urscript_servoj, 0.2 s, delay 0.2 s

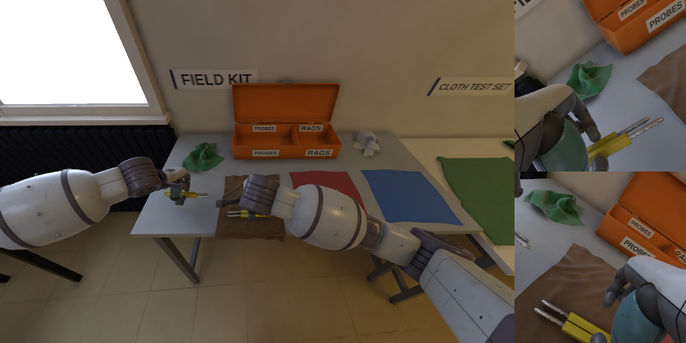R joints 66 30 -66 124 17 -98 71, 585 19 876, 1 1 -100, 100 2 1, 24, tips 24 27 133, 25 89 135, 9 54 93. L joints 71 66 -66 122 36 -65 61, 639 281 874, 0 0 -100, -100 1 0, 11, tips 24 -35 133, 26 -78 136, 9 -56 79. Torso joints 480. Base. Head 0 45. Camera 197 0 1446, 71 0 -71, 0 -100 0
servoj([1.1501, 0.5184, -1.1555, 2.1675, 0.3027, -1.7020, 1.2335]) # right
rq_move(203) # right
set_thumb([0.024, 0.027, 0.133]) # right
set_index([0.025, 0.089, 0.135]) # right
set_middle([0.009, 0.054, 0.093]) # right
servoj([1.2305, 1.1524, -1.1550, 2.1289, 0.6336, -1.1306, 1.0707]) # left
rq_move(231) # left
set_thumb([0.024, -0.035, 0.133]) # left
set_index([0.026, -0.078, 0.136]) # left
set_middle([0.009, -0.056, 0.079]) # left
set_torso([0.480])
set_base([0.000, 0.000, 0.0000])
set_head([0.0012, 0.7863])

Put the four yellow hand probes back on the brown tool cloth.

servoj([1.1339, 0.5971, -1.1472, 2.2355, 0.2801, -1.6535, 1.2086]) # right
rq_move(194) # right
set_thumb([0.024, 0.024, 0.134]) # right
set_index([0.024, 0.092, 0.135]) # right
set_middle([0.009, 0.055, 0.092]) # right
servoj([1.2270, 1.1107, -1.1539, 2.1596, 0.6029, -1.1910, 1.1062]) # left
rq_move(255) # left
set_thumb([0.024, -0.039, 0.132]) # left
set_index([0.027, -0.071, 0.133]) # left
